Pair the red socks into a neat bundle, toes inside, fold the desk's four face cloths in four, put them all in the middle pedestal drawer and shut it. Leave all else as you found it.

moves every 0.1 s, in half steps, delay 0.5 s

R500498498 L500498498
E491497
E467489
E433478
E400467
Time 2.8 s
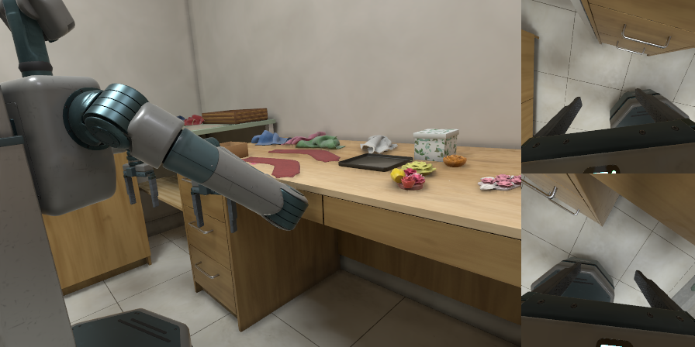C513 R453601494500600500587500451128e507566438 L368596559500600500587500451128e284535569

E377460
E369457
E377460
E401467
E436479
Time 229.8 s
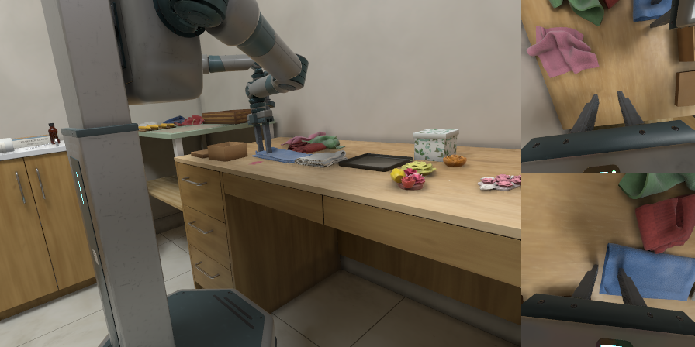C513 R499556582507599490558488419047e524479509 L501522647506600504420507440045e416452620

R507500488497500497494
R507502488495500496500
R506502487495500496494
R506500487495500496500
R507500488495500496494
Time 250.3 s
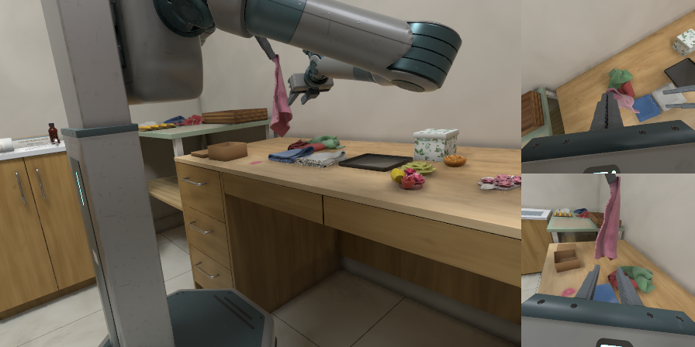C513 R529504535476536590597501525040e568487393 L515460576548581534537516409003e429425615

hold
hold
R497498500 L497500500
hold
hold
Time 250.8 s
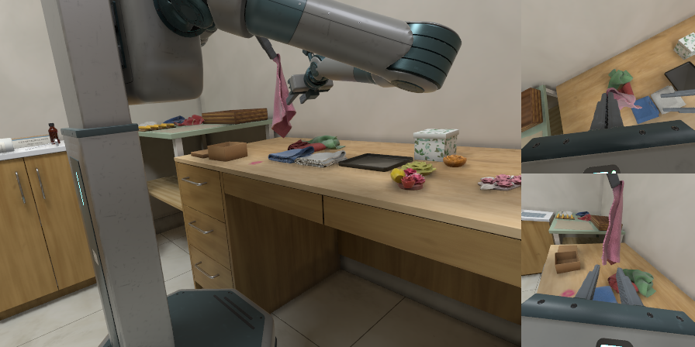C513 R528503535475534591597500526040e568488393 L515460575548581535540516410003e431425615

R497498500
hold
hold
hold
hold
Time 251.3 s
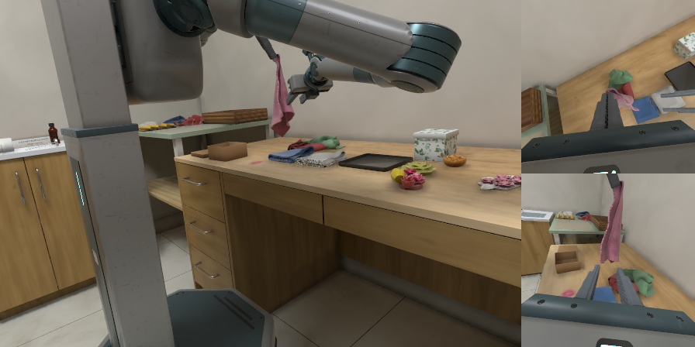C513 R528503535475534591597500526040e568488393 L515460575547581535540516410003e431425615

hold
hold
hold
hold
hold
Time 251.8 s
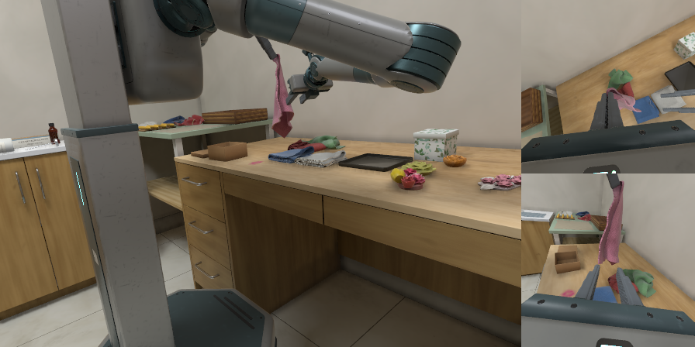C513 R528503536475534591597500526040e568488393 L515461575547581535540516410003e431425615

hold
hold
hold
hold
hold
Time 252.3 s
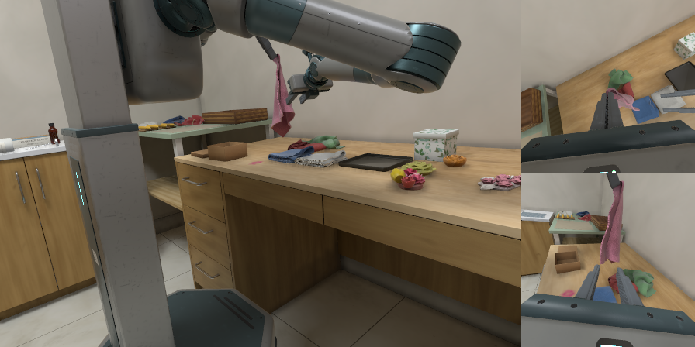C513 R528503536475534591597500526040e568488393 L515461575547581535540516410003e431425615

hold
hold
hold
hold
hold
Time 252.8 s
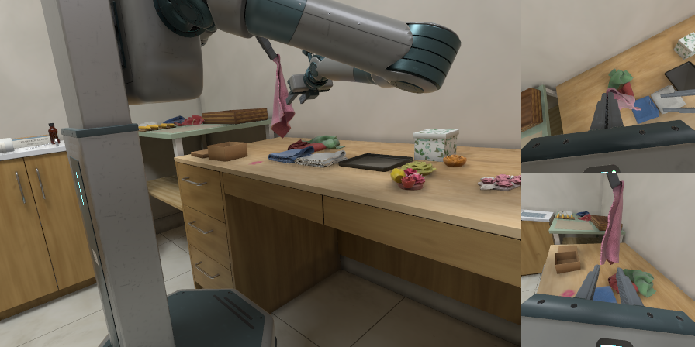C513 R528503536475534591597500526040e568488393 L515461575547581535540516410003e431425615

hold
hold
hold
hold
hold
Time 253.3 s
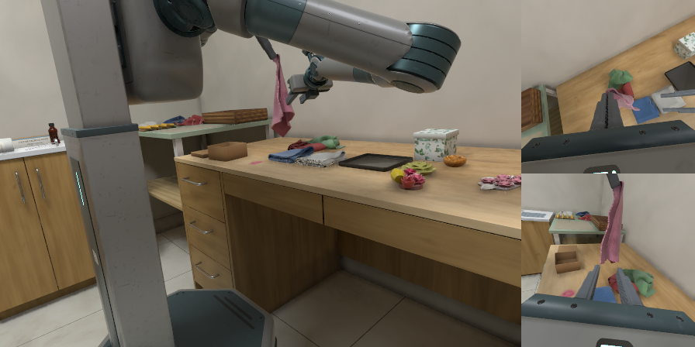C513 R528503536475534591597500526040e568488393 L515461575547581535540516410003e431425615

hold
hold
hold
hold
hold
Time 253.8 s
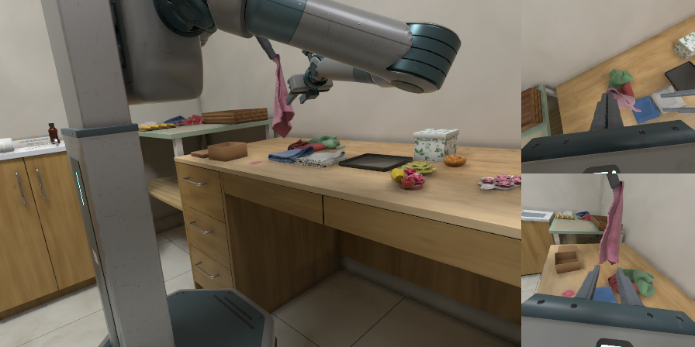C513 R528503536475534591597500526040e568488393 L515461575547581535540516410003e431425615

hold
hold
hold
hold
hold
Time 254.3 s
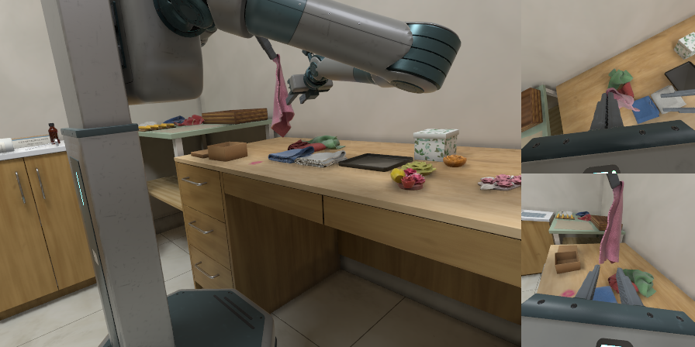C513 R528503536475534591597500526040e568488393 L515461575547581535540516410003e431425615

hold
hold
hold
hold
hold
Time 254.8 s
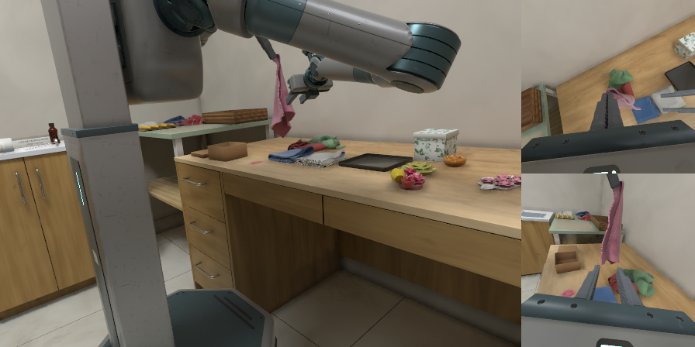C513 R528503536475534591597500526040e568488393 L515461575547581535540516410003e431425615

hold
hold
hold
hold
hold
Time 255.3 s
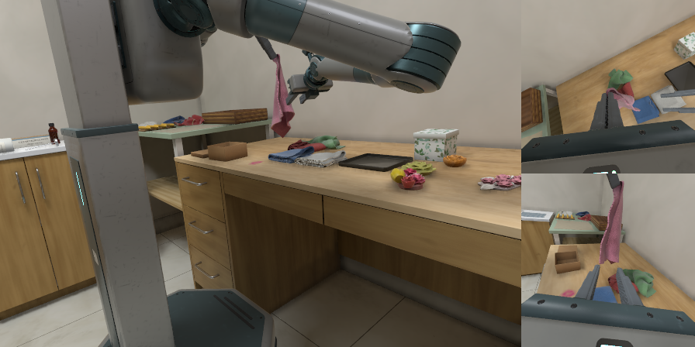C513 R528503536475534591597500526040e568488393 L515461575547581535540516410003e431425615

hold
hold
hold
hold
hold
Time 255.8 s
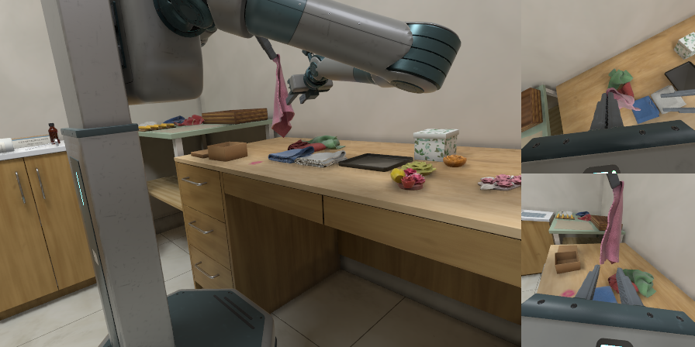C513 R528503536475534591597500526040e568488393 L515461575547581535540516410003e431425615

hold
hold
hold
hold
hold
hold
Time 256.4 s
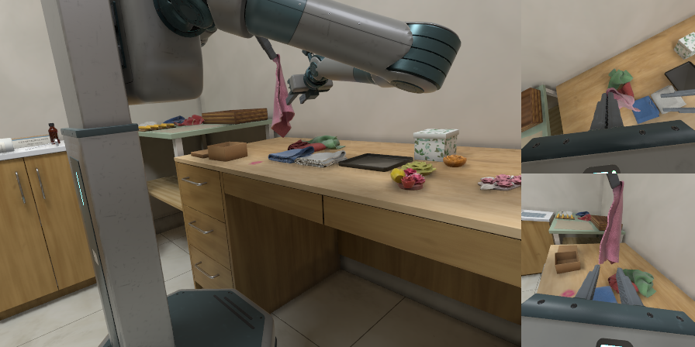C513 R528503536475534591597500526040e568488393 L515461575547581535540516410003e431425615

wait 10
R470510524494512498497
R446518546488524498500
R438520560488528498496
R449516559491526498495
R463514548
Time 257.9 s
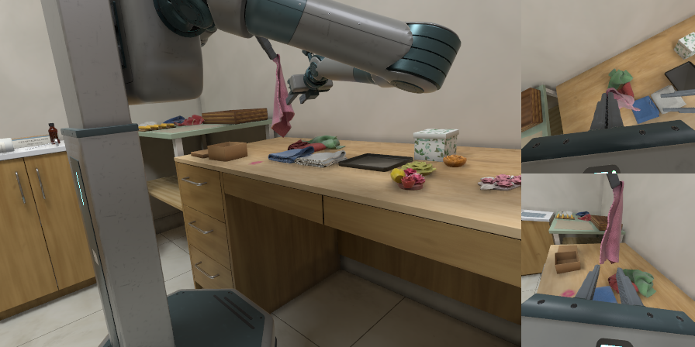C513 R528503536475534591597500526040e568488393 L515461575547581535540516410003e431425615

R477514538
R489514532500504500500
R496514530
R497512529e497504529
R497512529e498502527
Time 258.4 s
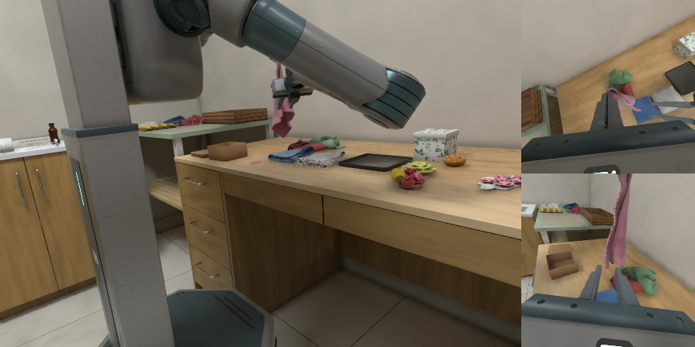C513 R518508546489540591599500512032e560507412 L515461575547581535540516410003e431425615

R496510527
R496510527
R495508522
R497506516
hold
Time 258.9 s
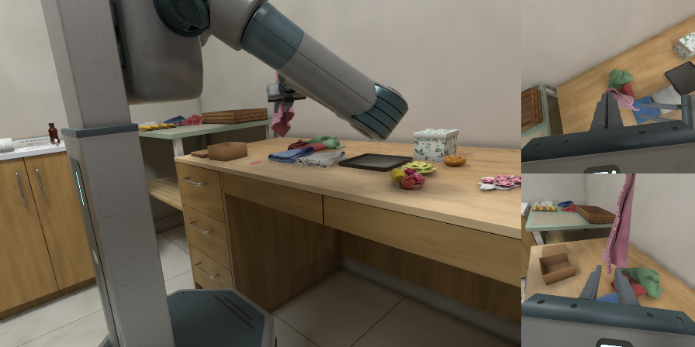C513 R517511553491541591599500510032e558510419 L515461575547581535540516410003e431425615

hold
hold
R498498499500500500494
hold
R498498499500500500494
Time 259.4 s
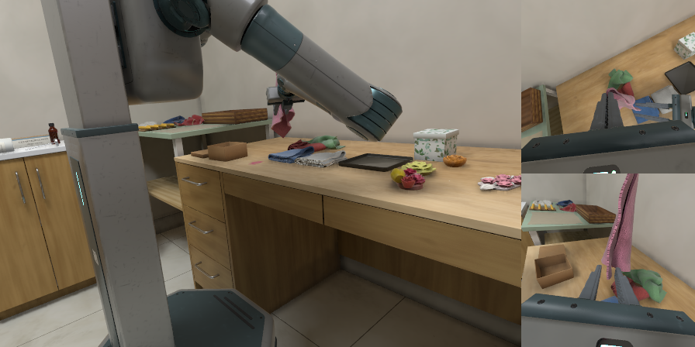C513 R517513558491541591599500510032e557512423 L515461575548581535540516410003e431425615

hold
R498498499500500500494
hold
R498498499500500500495
hold
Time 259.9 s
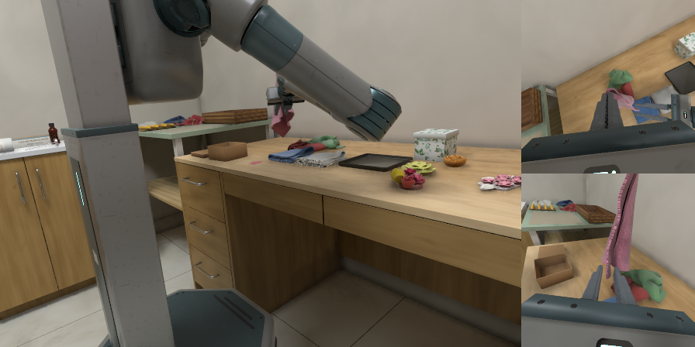C513 R517513558491541591599500510020e557512424 L515461575548581535540516410003e431425615

R498498499500500500497
hold
hold
hold
R498498499500500500497
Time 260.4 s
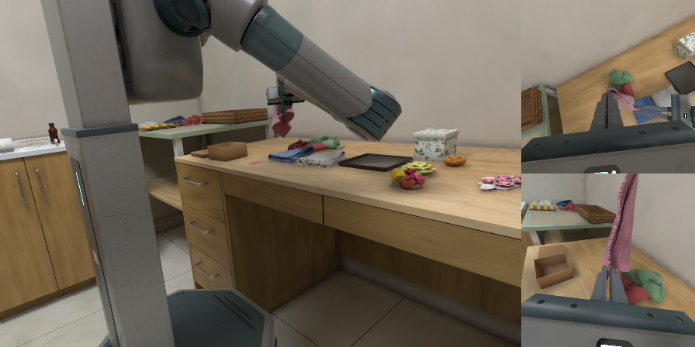C513 R517513558491541591599500510008e557512424 L515461575548581535540516410003e431425615

hold
hold
R500498497500500500504
hold
B498500500
B488500500
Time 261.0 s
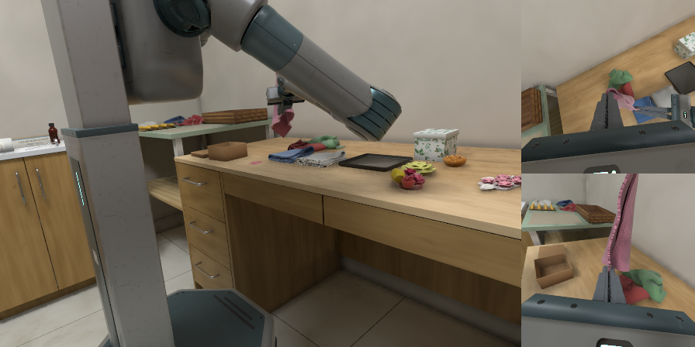C513 R517513558491541591599500510003e557512424 L515461575548581535540516410003e431425615

R497498497 B473500500
R492494494501500498500 B461500499
B460500499
R495496496 B469500500
B486500500
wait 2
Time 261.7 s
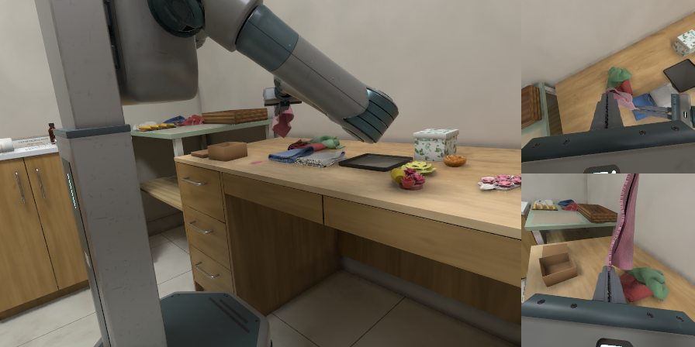C513 R510513552491541591599500510003e550512417 L508461569547581535540516410003e423425609

hold
hold
hold
hold
hold
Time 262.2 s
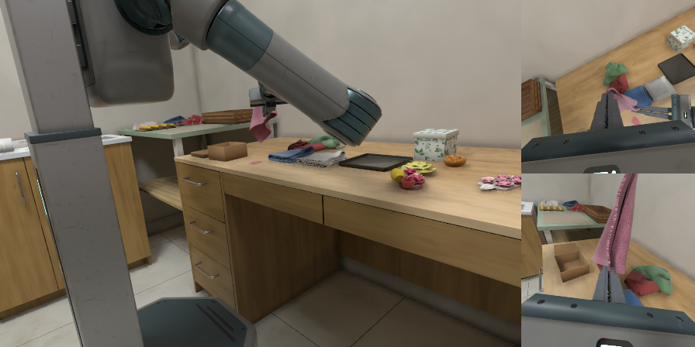C513 R504513547491541591600500510003e543512412 L502461564547581535539516410003e417425604

hold
hold
hold
hold
hold
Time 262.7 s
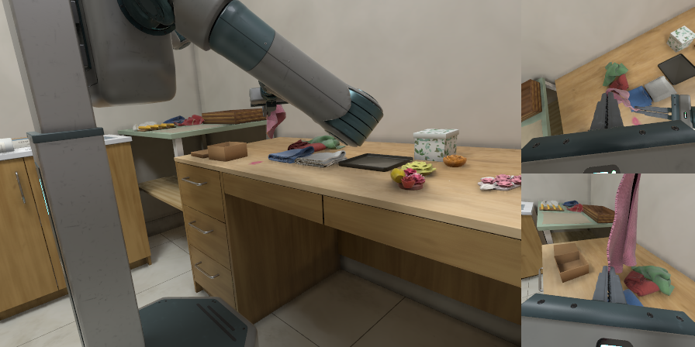C513 R503513546491541591600500510003e543512412 L501460563548581535540516410003e417425604

hold
hold
hold
hold
hold
